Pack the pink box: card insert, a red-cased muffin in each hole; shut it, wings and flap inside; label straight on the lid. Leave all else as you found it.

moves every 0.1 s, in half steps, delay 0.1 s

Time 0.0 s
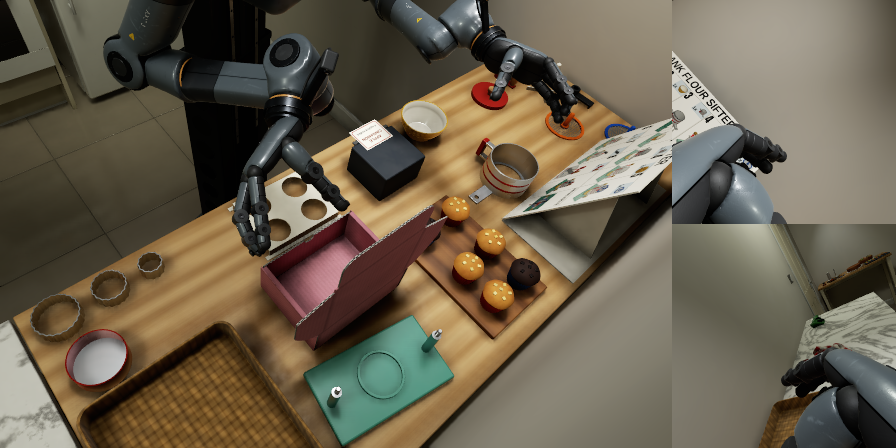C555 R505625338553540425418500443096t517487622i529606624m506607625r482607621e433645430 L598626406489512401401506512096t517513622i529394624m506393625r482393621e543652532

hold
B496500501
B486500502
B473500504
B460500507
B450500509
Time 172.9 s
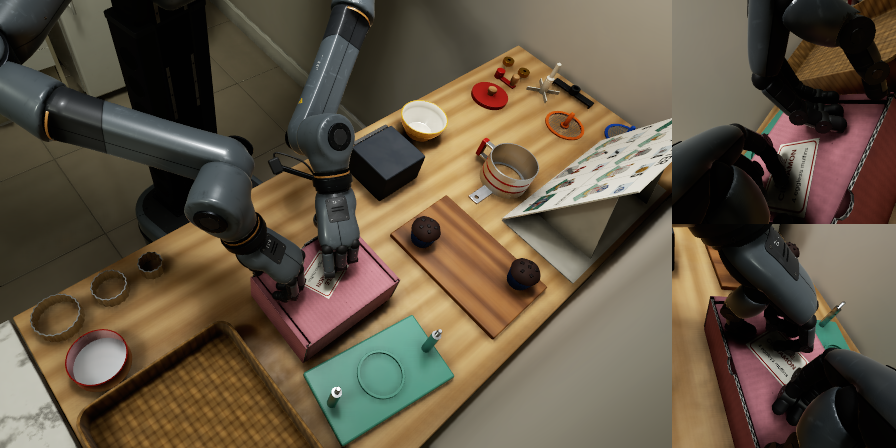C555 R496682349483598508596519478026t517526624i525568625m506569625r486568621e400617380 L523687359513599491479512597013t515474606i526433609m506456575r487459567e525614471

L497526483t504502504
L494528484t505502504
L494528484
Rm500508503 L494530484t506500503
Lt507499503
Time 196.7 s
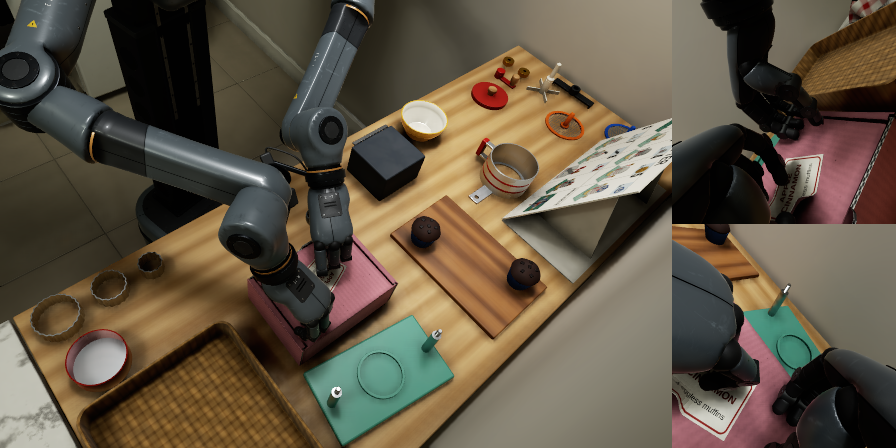C555 R508682334487598512585518450026t517526624i525568624m506568624r486568621e414623379 L519682356513598486481517597010t519470606i526432609m506456575r487459567e525613471

Lt499503502
L506506494t498504502
hold
Lt499502500
L504506493
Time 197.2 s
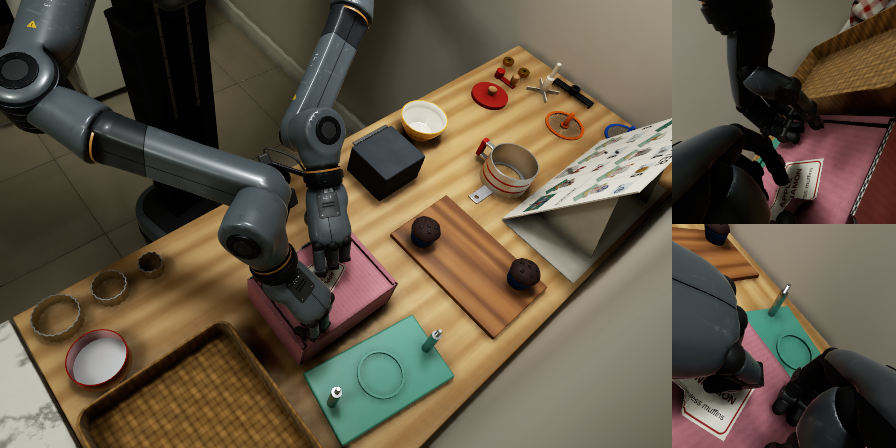C555 R508682334487598513585518450026t517526624i525568625m506568624r486568621e414623379 L519682356514598485481518597013t517474608i526432609m506456575r487459567e526613471

L507506493
R498540503
hold
R495540504 L503508492
hold
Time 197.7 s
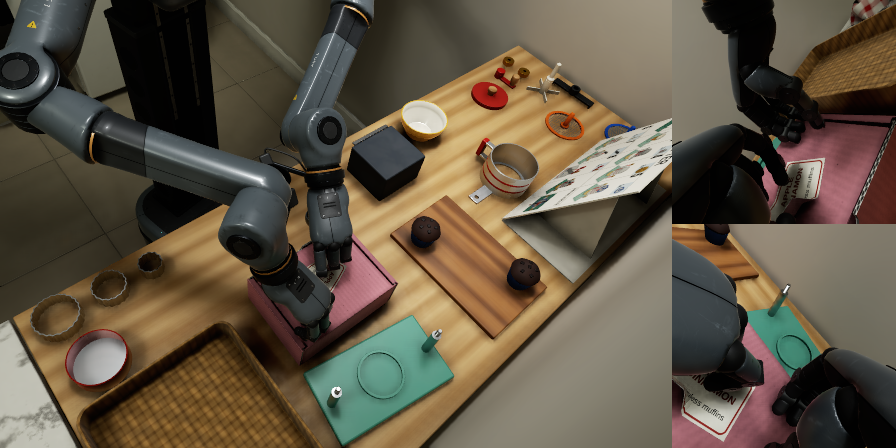C555 R508682334487598513585518450026t517526624i525568625m506568624r486568621e414623379 L519682356514598485481518597014t517474607i526432609m506456575r487459567e526613471

hold
L504506493497486505500
L504508493495474508500
L504510493493470510500
L505510492492470509500
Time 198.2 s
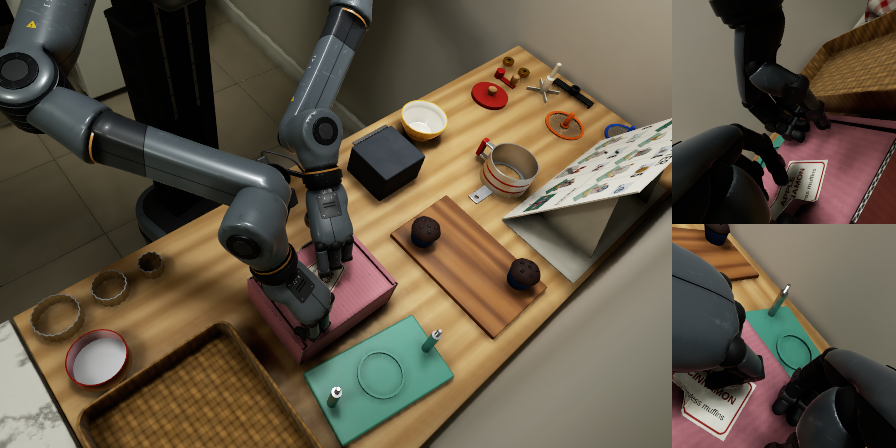C555 R508682334487598513585518450026t517526624i525568625m506568624r486568621e414623379 L519683356512598483469520593014t517474607i526432609m506456575r487459567e525616471

L505510492492472509500
Ri501509501 L505510492492472509500e486510496
L507510493491470506500
L507510493490470505500
L506510494490472505500
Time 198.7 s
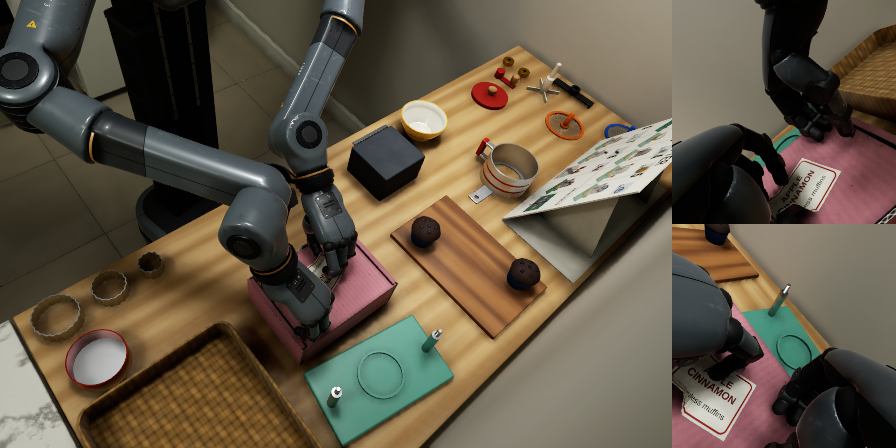C555 R508682334487598513585518450026t517526624i525568624m506568624r486568621e414623379 L520684355511597477443525579014t517474607i526432609m506456575r487459567e521620470

Ri501508501 L506510494490472505500e483504493
L508508496490472505500e482496488
L508508496491472503500e478502490
Ri501508502 L507508497491472503500e474510492
Rm500515505 L506508499492474502500
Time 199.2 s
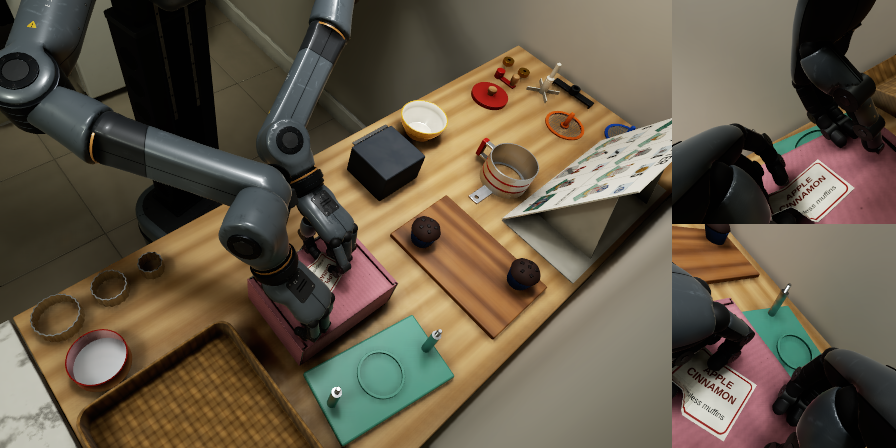C555 R508682334486598512585518450026t517526624i525568624m506568624r486568621e414623379 L521684356514595470424529558014t517474607i526432609m506456575r487459567e515621469

L507506497494482501500
hold
L504506493500500500500
hold
hold
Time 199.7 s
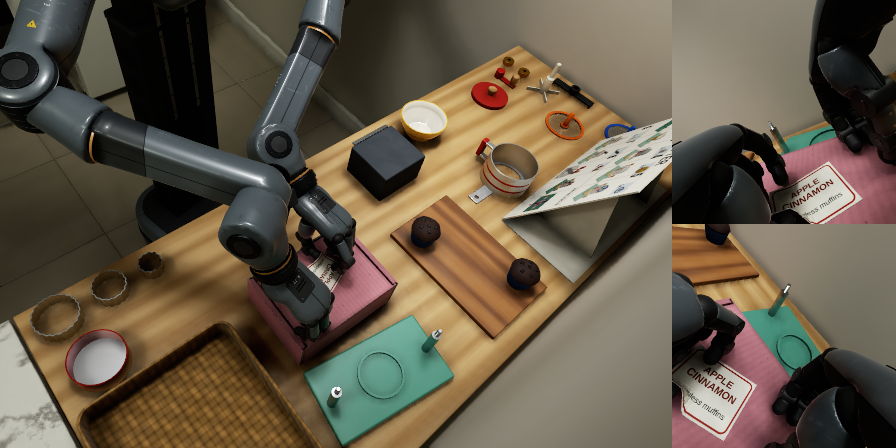C555 R508682334487598513585518450026t517526624i525568625m506568624r486568621e414623379 L521684356516593468418531548014t517474607i526432609m506456575r487459567e513623468

L501508496t500498500i500503500
L499508497i500503499m500500499
L500508500i500502500m500501500
L501508498t500496500i499505500m500501500
L499508497t500497500m500500501
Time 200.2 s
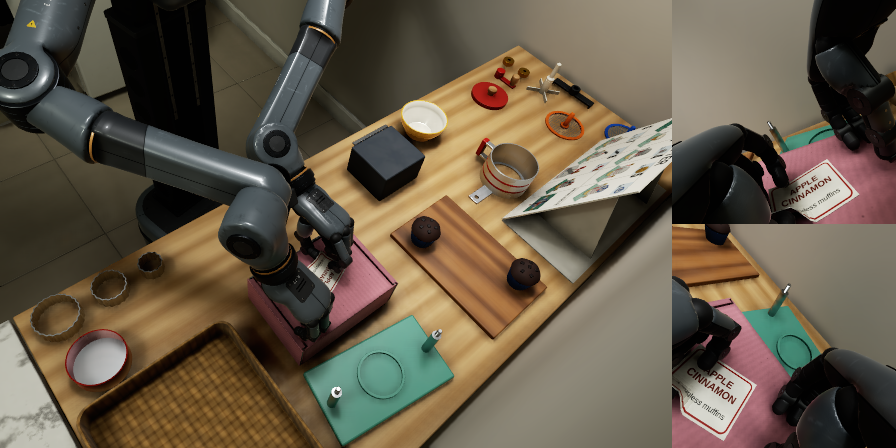C555 R508682334487598513585518450026t517526624i525568625m506568624r486568621e414623379 L521685357516593468418531549010t517472607i526435609m506456575r487459567e514623469

L498508496t500497500i499505500m500499500
L499508497t500498500i499505500
L499508497t500498500i499505500
L501508496t500498500i499505500
L501508496t500497500i499505500
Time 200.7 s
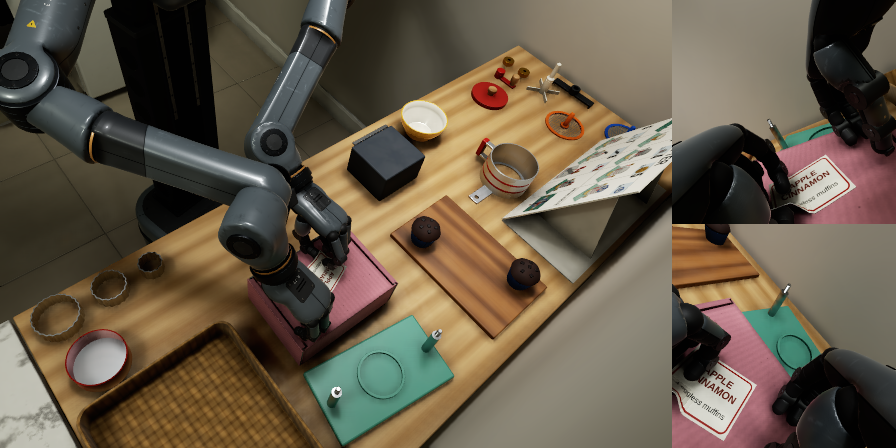C555 R508682334487598513585518450026t517526624i525568625m506568624r486568621e414623379 L519685358516593468418531549002t517468608i525444609m506456575r487459567e515623469

Ri501507502 L501508496t500496500i500505500
Lt500496500i500504500
Lt500496500
Lt500495500i500501499
hold
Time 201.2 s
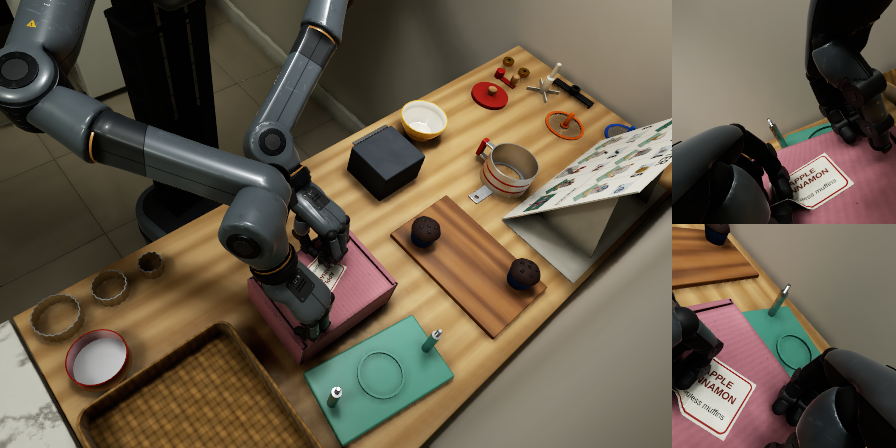C555 R508682334487598513585518450026t517526624i525568625m506568625r486568621e414623379 L519685358516593468418531549000t517463608i524448610m506456575r487459567e515623469

Lt501499499i500503498
Lt501496497i499508495m500500498r500500498
Lt502492495i499512493m500500497r500500497
Lt502488493i499514490m500500497
Rm500515505 L500504493502502497500t502487493i499514490m500500497r500500497
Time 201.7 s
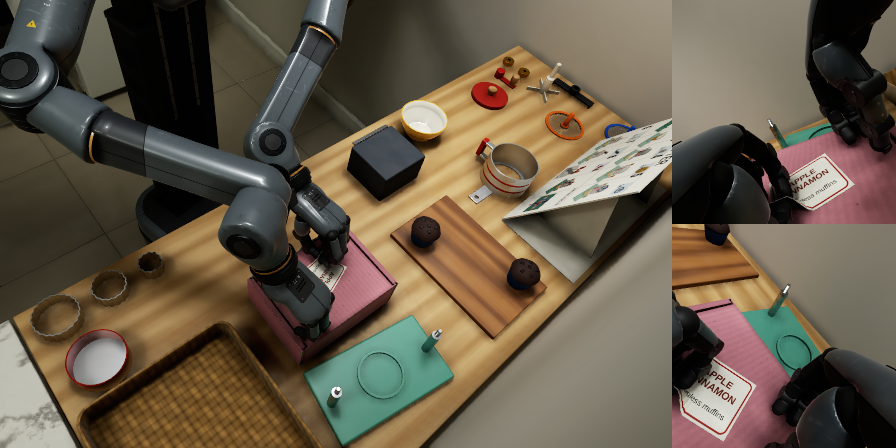C555 R508682334487598513585518450025t517526624i525568625m506568625r486568621e414623379 L519685358516593468418531548000t517462607i524448609m506456572r487459564e515623469

L497502491503502495500i499514490m500500497r500500497
L496500488503504495500m500500497
Ri501508501 L497500486502504494500i499514490m500500497r500500497
L498500484502504494500m500500497
Ri501508501 L497500483501504496500m500500497r500499497
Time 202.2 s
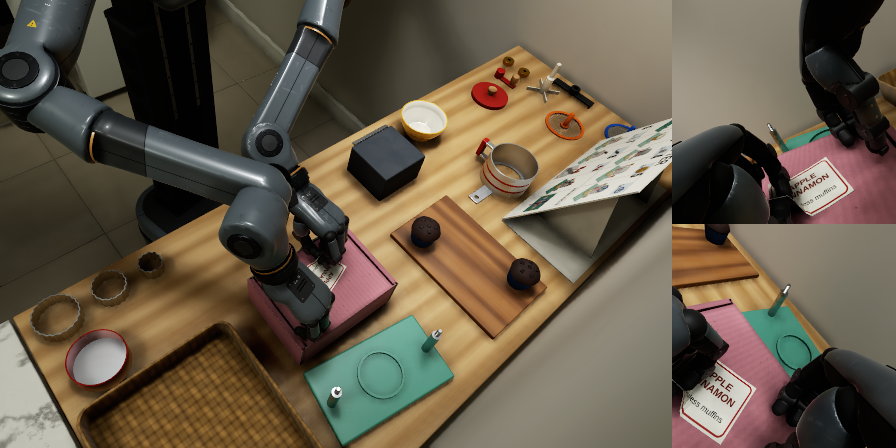C555 R508682334486598512585518450025t517526624i525568625m506568625r486568621e414623379 L519684357521593469421535550000t517460606i524449609m506456568r487459560e512623468

L500502486501504498500
Rm500516504 Lm500500497r500499498
L504502493
Ri501508501
Lm500499499r500499499
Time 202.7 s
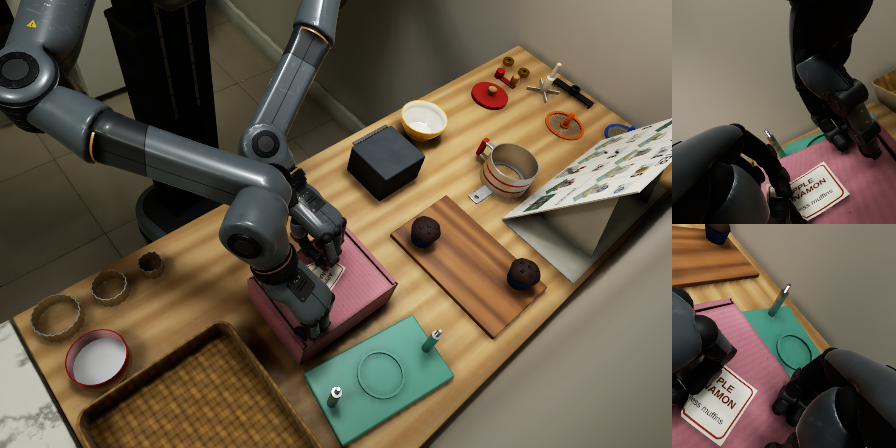C555 R508682334486598512585518450026t517526624i525568625m506568625r486568621e414623379 L518683356521592468422536552000t516460606i524450609m506456564r487458557e511622468

hold
L504502493500502500500
L505500492500506500500
L509498489503512499500
L513498487503518499500
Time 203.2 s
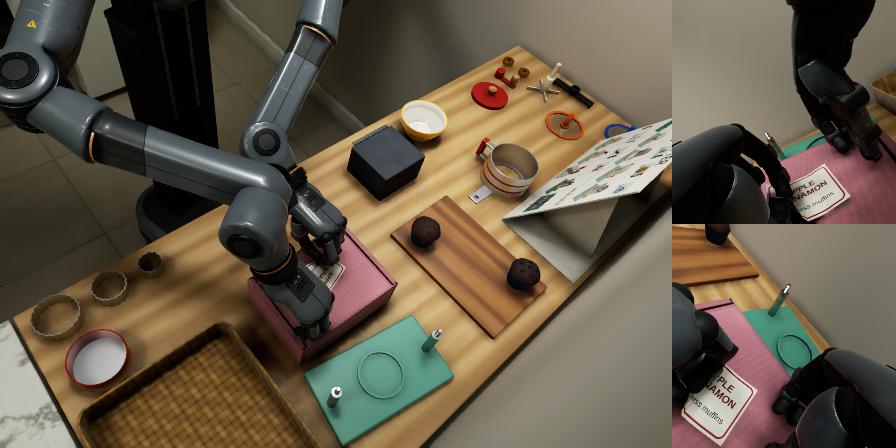C555 R508682334487598512585518450026t517526624i525569625m506568624r486568621e414623379 L518682355520592468425536556000t516461606i524450609m506455563r486457556e514621468

L517500485503520499500
L519504486503522499500
L517506485503522499500e526486508
Ri500505501 L517508485503520499500
Ri500503501 L515508484503518499500
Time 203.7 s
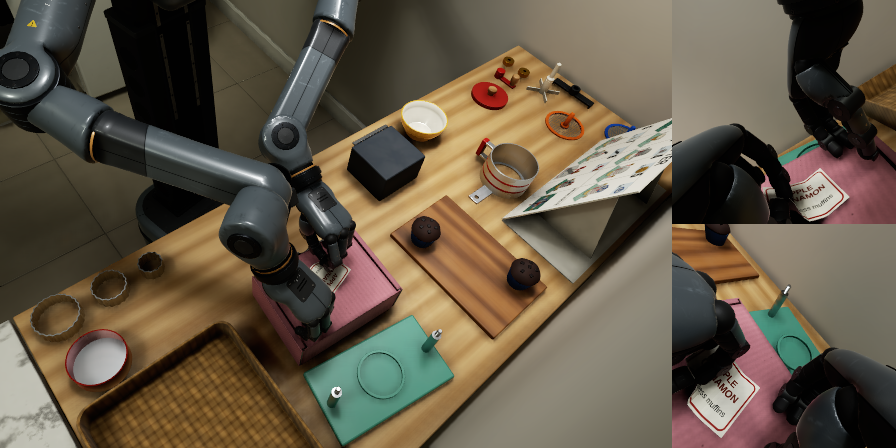C555 R508682334487598512585518450028t517526624i526571625m506570625r486568621e414623379 L521681354516593466436536568000t516461606i524450609m506455563r486457556e521619470

R493542503i500502501m500513505 L512506489503514499500
L507506493500508500500
Ri500502501 L504506493
Ri500502501
Ri500502501
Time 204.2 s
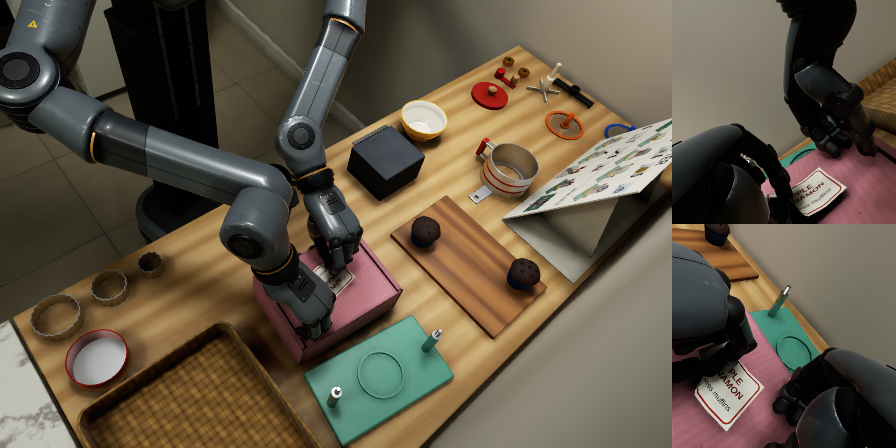C555 R509682334487598512585517450026t517526624i526569625m506568625r486568621e415623379 L522681353514593465442536573000t516461606i524450609m506455563r486457556e523618471

hold
Ri500502501m500514504
Ri500501501
hold
hold
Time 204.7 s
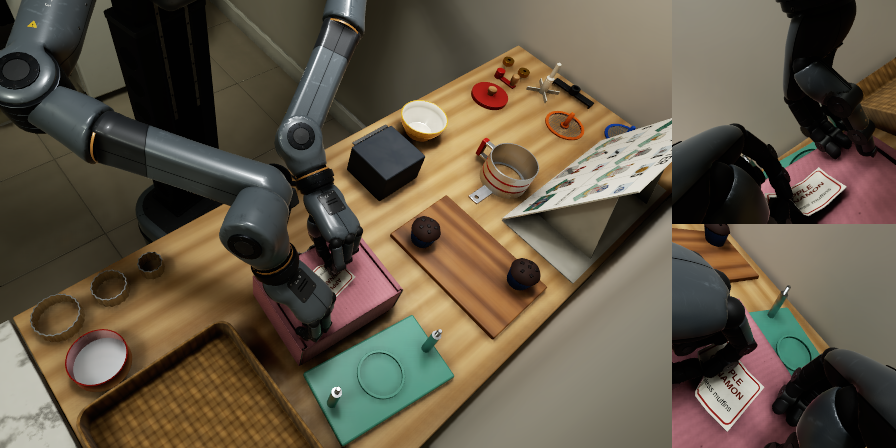C555 R509682334487598512585517450026t517526624i526569625m506568625r486568621e415623379 L522681353514593465442536573000t516461606i524450609m506455563r486457556e523618471

Ri500501500 L501500491
L502496487
L503494488502502501500
Ri500500501 L505494489498504503500
Ri500500501 L509498489491508513500
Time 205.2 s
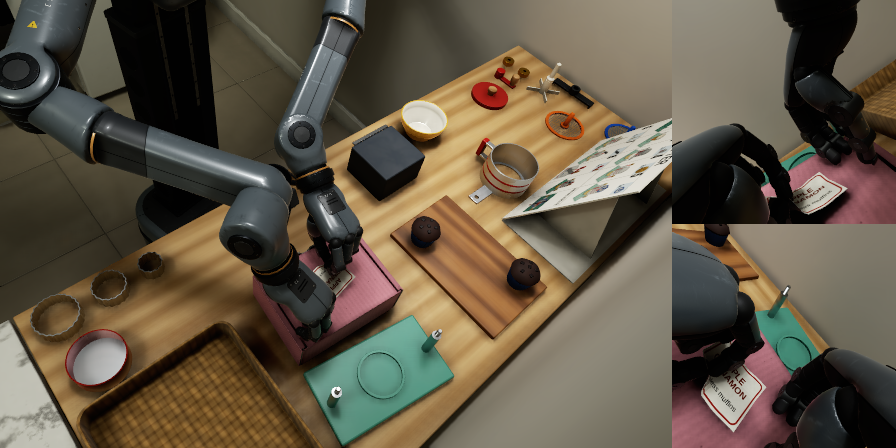C555 R509682334487598512585517451026t517526624i526569625m506568625r486568621e415623379 L522679352512593464443536574000t516461606i524450609m506455563r486457556e523617471

Ri500499500 L511502490486512522500
L513504494484514525500
L510508495481516526500
Rm500514504 L510510495481518526500
L510512495484516525500
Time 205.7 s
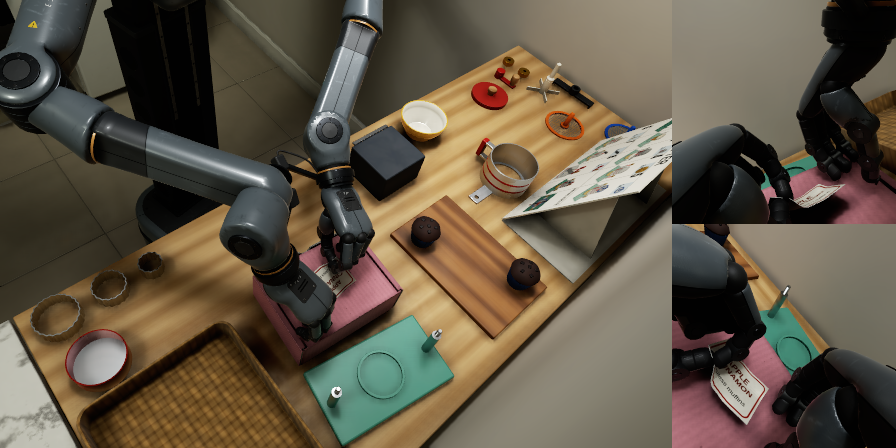C555 R509682334487598512585517450026t517526624i526569625m506568625r486568621e415623379 L524679351485584449446536576000t516461606i524450609m506455563r486457556e531624478

Ri500499500 L510512495487514520500
L509512497490510515500
L508508496495506508500
Rm500515504
Ri500498500
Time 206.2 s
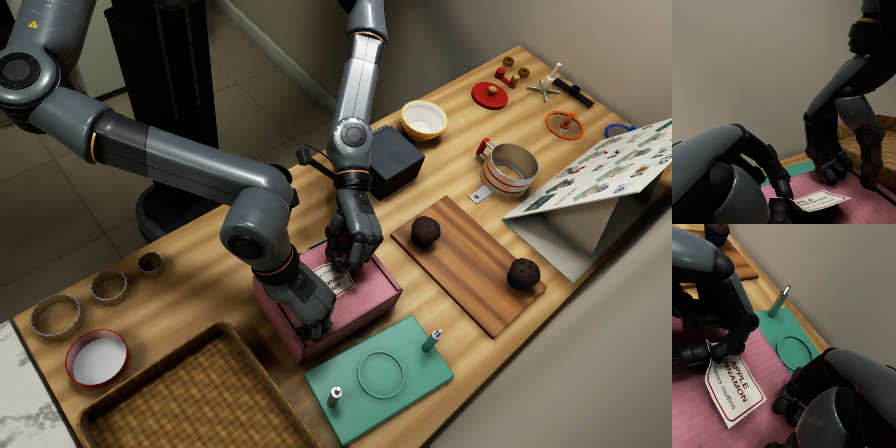C555 R509682334487598512585517450026t517526624i526569625m506568625r486568621e415623379 L524680351474579445448536577000t516461606i524450609m506455563r486457556e531631482

hold
L502506494
L501508496
L499512494t504489495i499513490
L499512494
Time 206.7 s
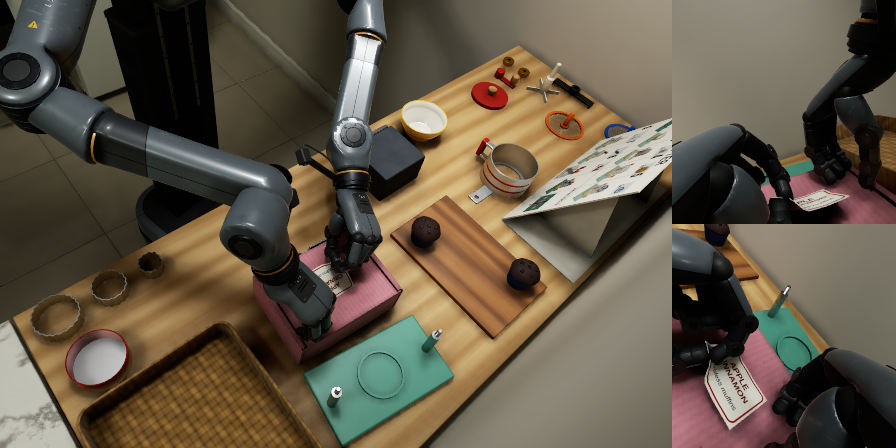C555 R509682334487598512585517450026t517526624i525569625m506568624r486568621e415623379 L524680351474579445448536577000t516461606i524450609m506455563r486457556e531632482

L499512494
Rm500516504 L501512496
Ri500497500 L501512496
hold
hold
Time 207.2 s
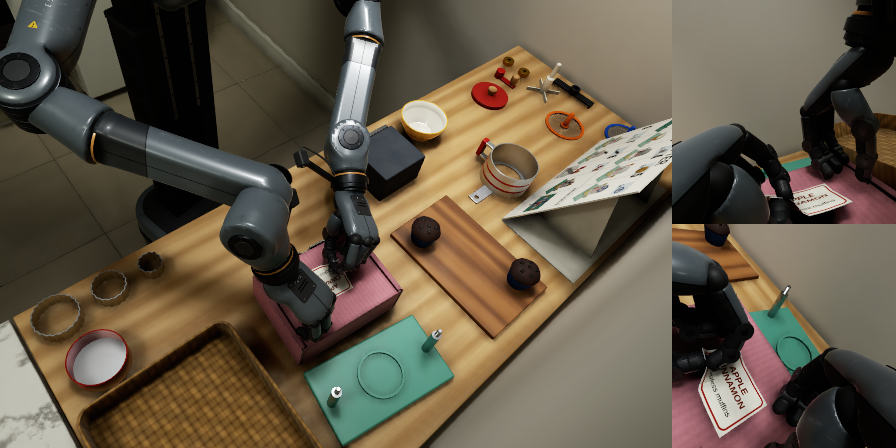C555 R509682334487598513585517450026t517526624i525569625m506568624r486568621e415623379 L523682352474579445448536577000t516461606i524450609m506455563r486457556e530633482

L502506494
hold
hold
L502506494502496501500e502494497
L502508494502490501500e501496498
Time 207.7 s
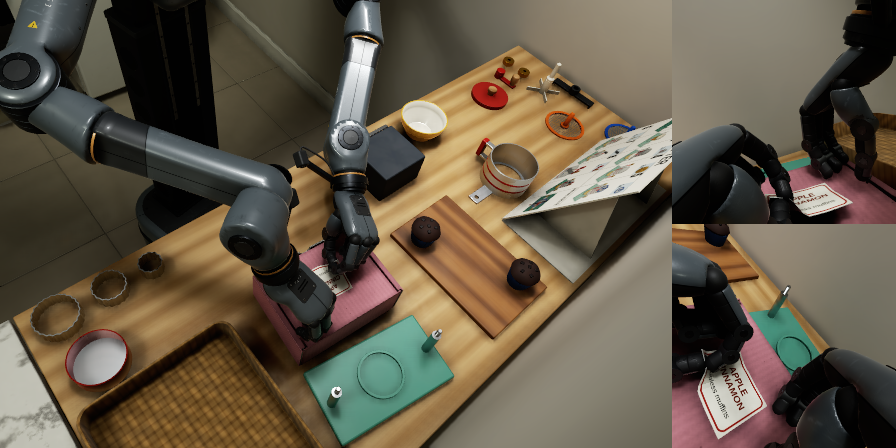C555 R509682334487598513585517450026t517526624i525569625m506568624r486568621e415623379 L523682352475579445446536576000t516461606i524450609m506455563r486457556e530633482

Ri500496500m500517504 L503510495502488501500e498502499
L501512496500492500500e496504499
L502510494500496500500e496504499
L502510494
Ri500498500 L502508494
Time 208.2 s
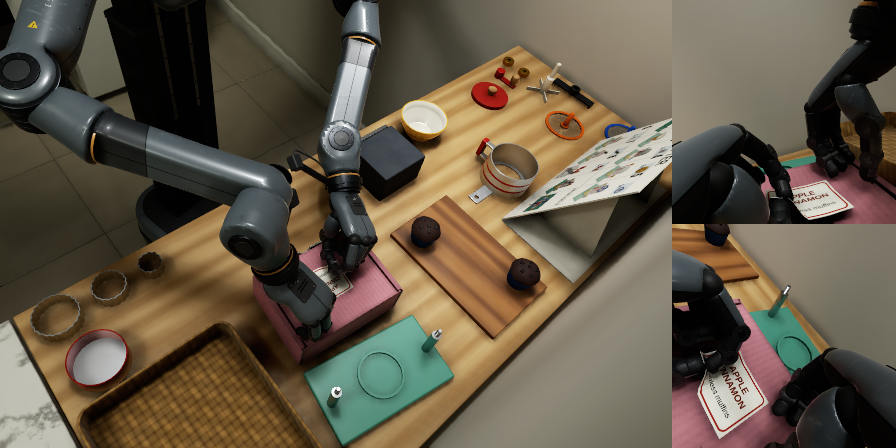C555 R509682334487598513585518450025t517526624i525567625m506568624r486568621e415623379 L523683352478579443442536573000t516461606i524450609m506455563r486457556e530634482

hold
Ri500499500
hold
hold
L503508495500498500500
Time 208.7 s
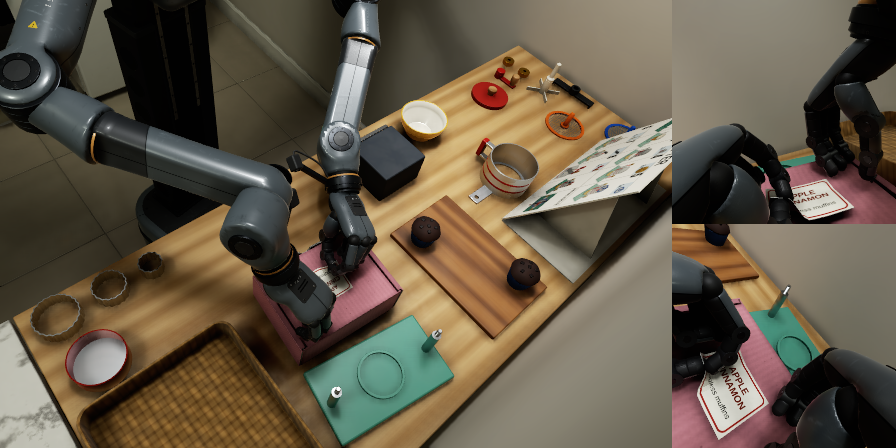C555 R509682334487598513585518450025t517526624i525567625m506568624r486568621e415623379 L523683352478579443442536573000t516461606i524450609m506455563r486457556e529634482

L503508495500496500500
Ri500500501m500517504 L503510495502496501500
hold
L503510495
Rm500517505 L503510495500498500500
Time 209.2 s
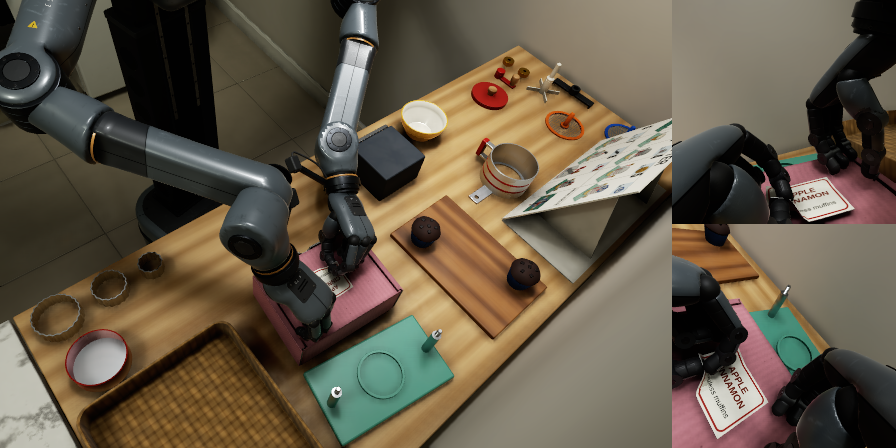C555 R509682334487598513585518450026t517526624i525567625m506569624r486568621e415623379 L523684352479579443440536572000t516461606i524450609m506455563r486457556e529634482

Ri500501500
hold
hold
Ri500501500m500516505
R491538503507502507500
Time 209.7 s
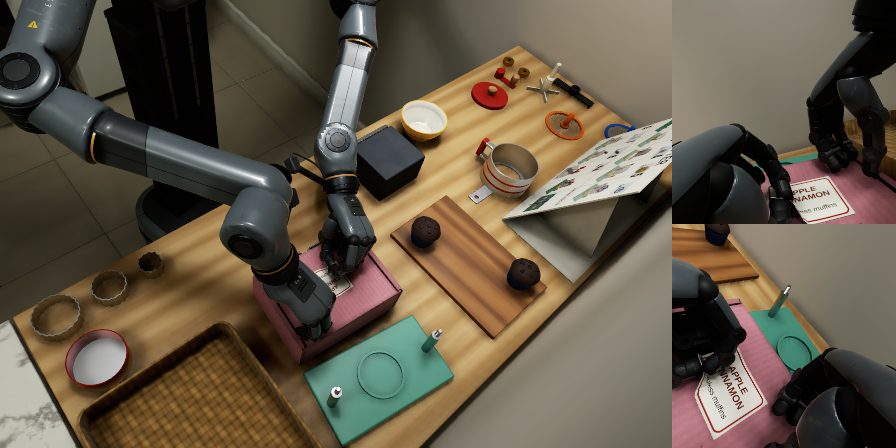C555 R509682334487598512585518450026t517526624i525567625m506569624r486568621e415623379 L523685352479579442439536571000t516461606i524450609m506455563r486457556e529635482

R493526503508514505500
R497510505508526505500i500501500
R498498506507522504500
R504490508505514503500m500512503
R518490517504518501500m500508502
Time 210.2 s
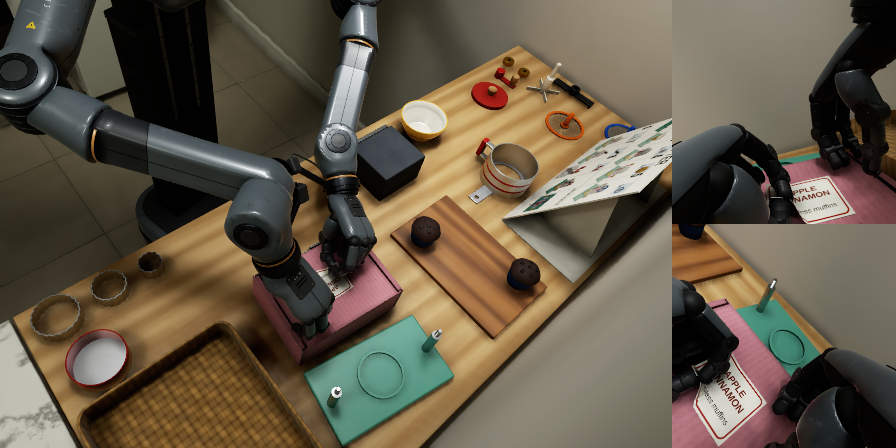C555 R508680335487598517576521438032t517526624i525568625m506580629r486568621e414622379 L524685352479579442439536571000t517461606i524450609m506455563r486457556e529635483

R526492529503528499500m500504500
R529496540502534501500m500489497
R526504541502532501500m500486496e513506502
R517516528500522500500m500487496 Li499513489
R508524510499514502500m500494498
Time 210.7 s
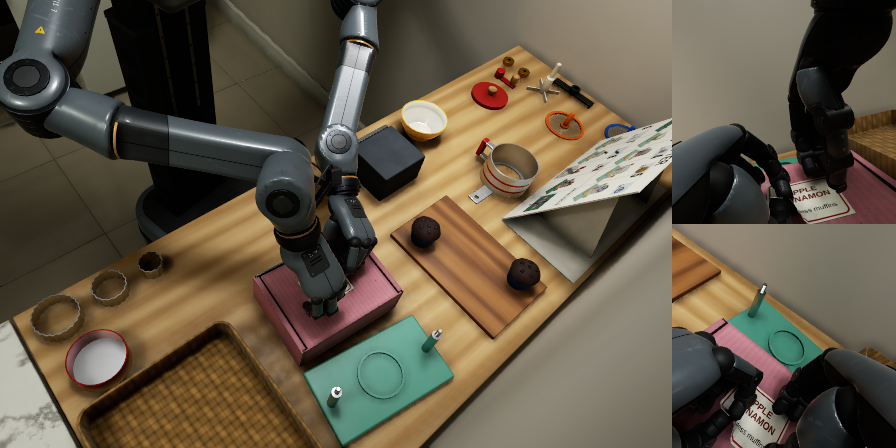C555 R515681345492598521557521420027t517526624i525568625m506569625r486568621e417624379 L524685352479579442439536571000t517461606i524450609m506455563r486457556e529635482

R503526502
R501520498
R499518502
R498514503m500502501
R498498503
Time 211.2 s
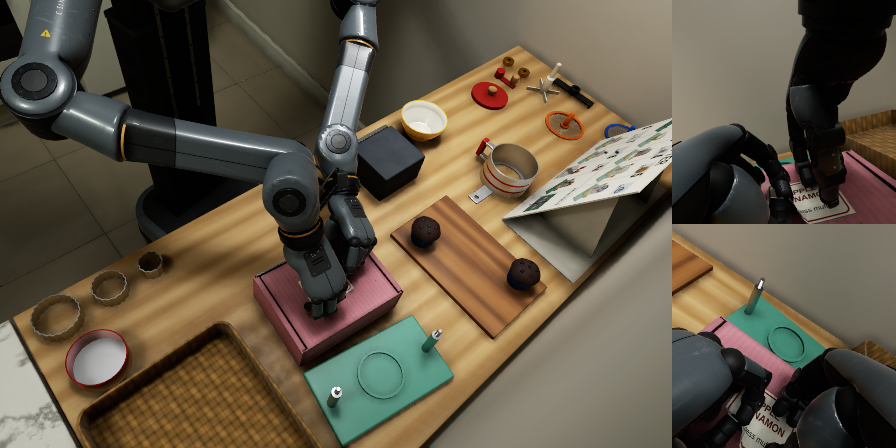C555 R516682344493598520555520419024t517526624i525566624m506566624r486568621e418626380 L524685352479579442439536571000t517461606i524450609m506455563r486457556e529635482

R492484509i500503501m500503501
R476480530m500502501
R461490549i500500501m500500501 L501504498
R470508538i500499500m500499500
R488522514
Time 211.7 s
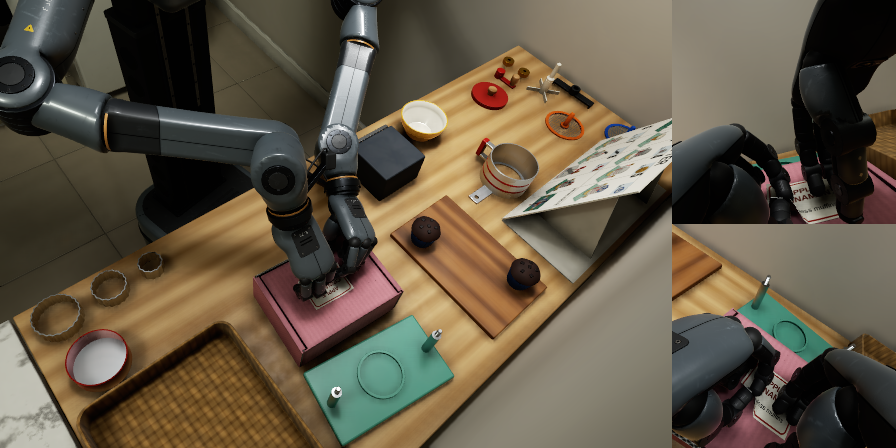C555 R509680352492598520555521419026t517526624i525569625m506569625r486568621e410624380 L524685352479579443439536571000t517461606i524450609m506455563r486457556e529635482

R500526500
R503522499
R500516500
R499512502i500503501m500502501
R500496500m500503501
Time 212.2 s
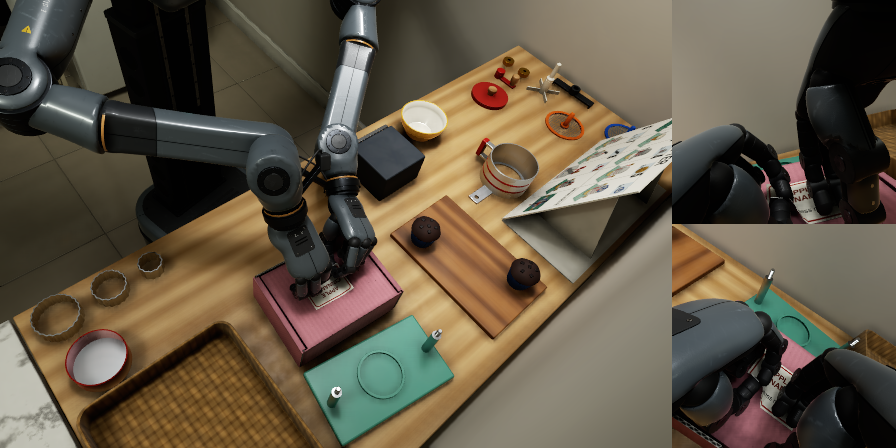C555 R509682352493598520555520419024t517526623i525566624m506566624r486568621e410625380 L524685352479579442439536571000t517461606i524450609m506455563r486457556e529635482

R502482497i500504501
R512482482i500502500
R519494474i500500499
R515512481m500499500
R507526493i500499500
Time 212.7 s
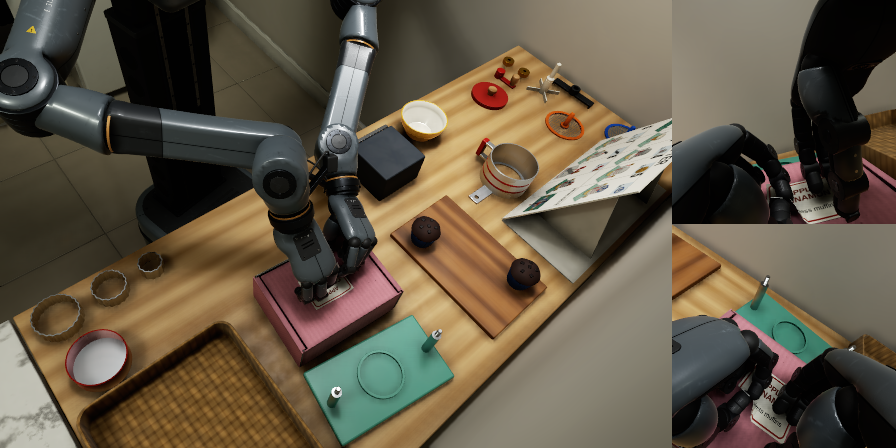C555 R512681349492597521555522419026t517526623i525568624m506568625r486568621e413625380 L524685352479579443439536571000t517461606i524450609m506455563r486457556e529635482

R501526498
R499524502
hold
Ri500502501m500503501
R496522502i500503501m500504501
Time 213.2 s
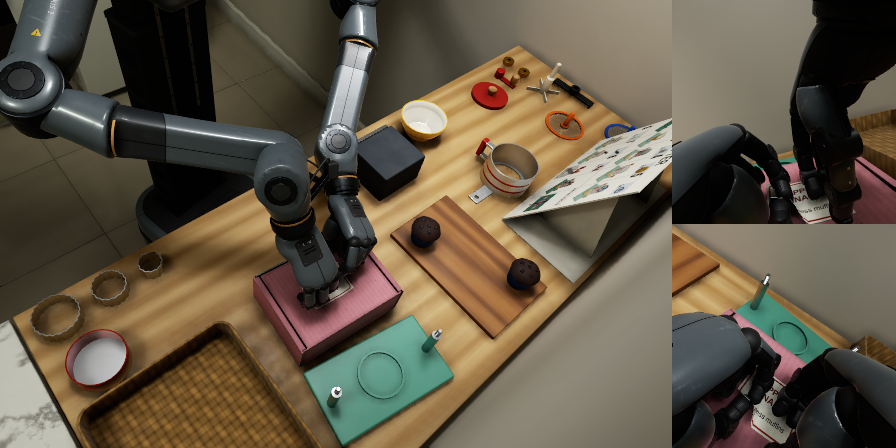C555 R513682348493598519555520419023t517526624i525566624m506565624r486568621e414626380 L524685352479579442439536571000t517461607i524450609m506455563r486457556e529635482

Ri500504501m500505501
hold
R496526502i500505502m500505502
R496530502m500505502 Lt502492497i499511492
Ri501506502m500506502 L503502495t501497499i500504497
R495530504505500503500i501508502m500507503 L505502492t500501500i500499500
L507500490t500501500
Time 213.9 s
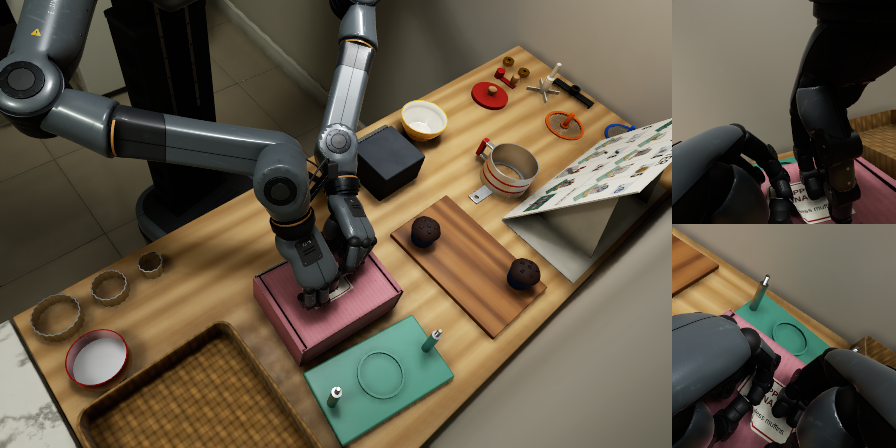C555 R513682348494598519556519419023t517526624i525565624m506566623r486568621e414626380 L524685351479579442439536571000t517462607i524450609m506455563r486457556e528635482

Ri501509502m500507503 L507500490
Ri501509502m500507503 L505502492i500499500
Ri501510502m500508503 L507502493t500501500i500498500
Lt500508500i501488499m500501504r500501503
Ri501511502 L508502496t501513501i502484499m500500506r500502506
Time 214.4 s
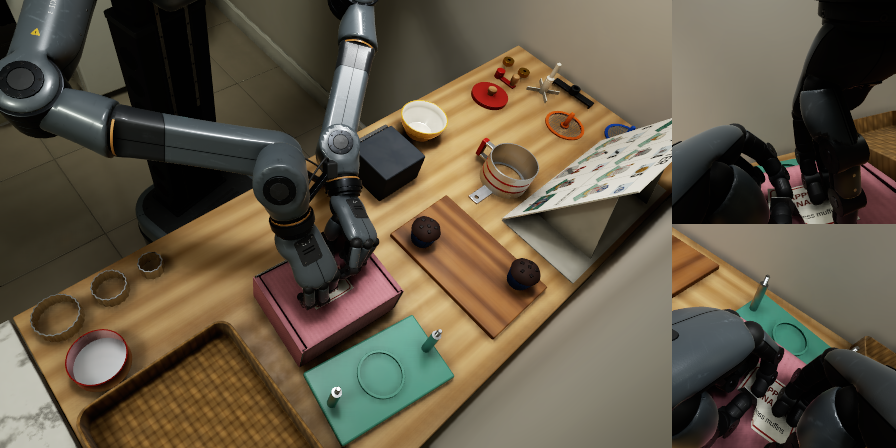C555 R513682348494598519556519419024t517526624i525565624m506567624r486568621e413626380 L525684351479579442439536571000t517466607i525445609m506455564r486458557e528634481

Rm500508504 L506502499t501513501i501489500m500500506r500502508
Ri501512502m500509504 L506504502t501510500i500497500m500500506r500501506
L505506503m500501505r500500504
Ri501513502 L504506505t499505498m500501504r500500502
Rm500510504 L505506503t498504498
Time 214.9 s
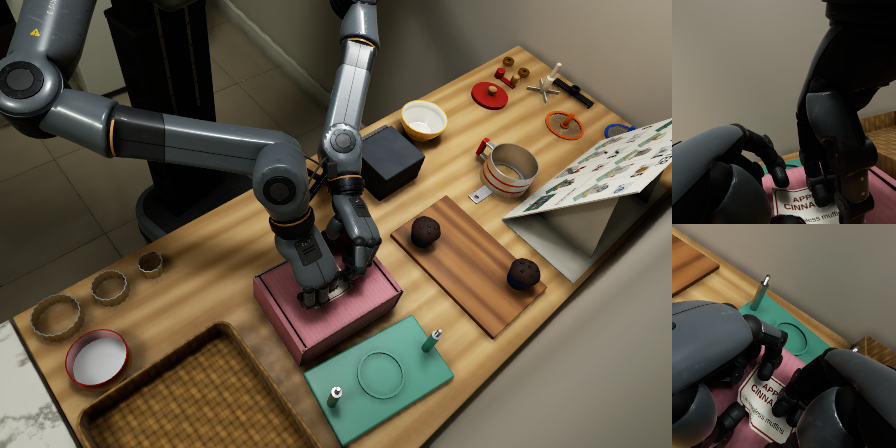C555 R513682348494598519556519419023t517526624i525565624m506566624r486568621e413626380 L525684351479579442439536571015t519477609i526435609m506456573r487459566e529634482

R499530502i501514502 L506506502t498503497r500500501
Ri501515502m500511504 Lt497502498m500500501
Rm500511505
Ri501516503 L506506502t496502498
Rm500512505 Lt496501498
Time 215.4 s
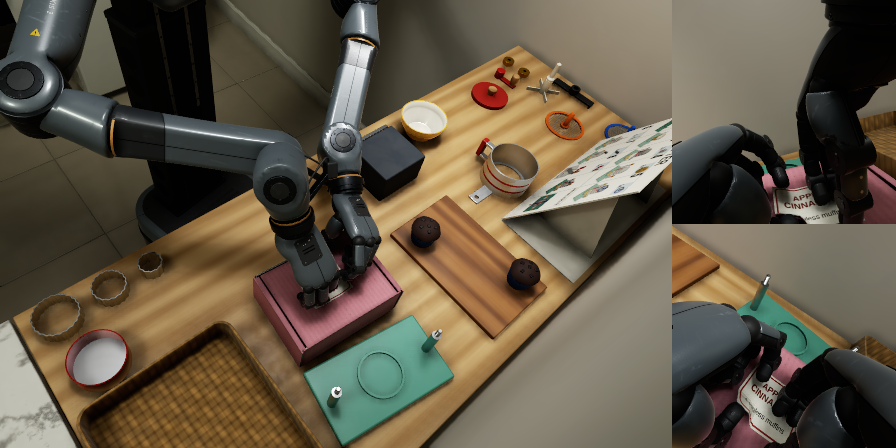C555 R513682349494598519556519419025t517526624i525567625m506567624r486568621e414626380 L526684352479579442439536571015t518477606i526435609m506456575r487459567e530634482

Ri501515502
Lt498500500
Ri501514501 Lt498500500
R497534501 L504508493t499499500
hold
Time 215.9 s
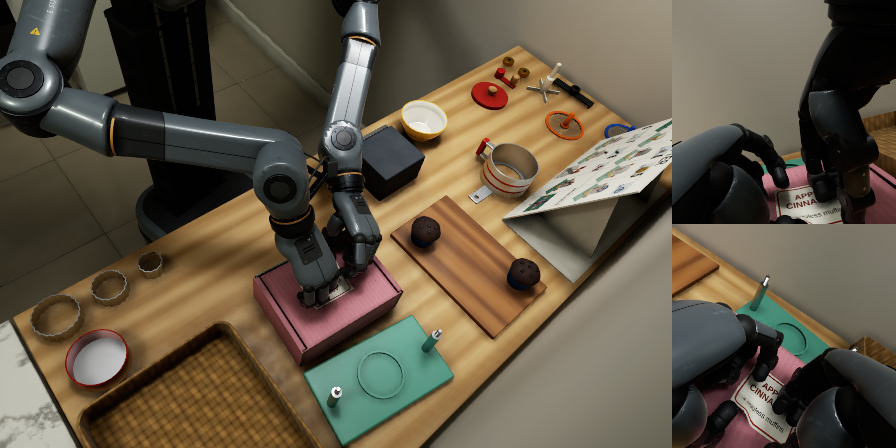C555 R513682349494598518556519419027t517526623i526570625m506569625r486568621e414626380 L526683352479579442439536571014t517476605i526435609m506456575r487459567e530634483

Lt499499501
Ri501511501m500510503 Lt499500501
Lt499500501
hold
Ri501510501
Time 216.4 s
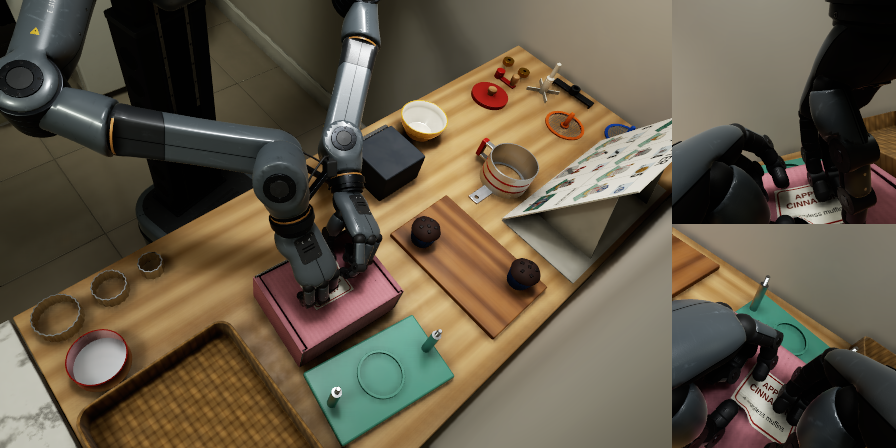C555 R513682349494598518556519419027t517526623i526570625m506569625r486568621e414626380 L526684352479579442439536571014t516476606i526435609m506456575r487459567e530634483

hold
Ri501509501
Rm500509503
Ri501508502 Lt500500501
hold
Lt500500499
Ri501508501 Lt500500499
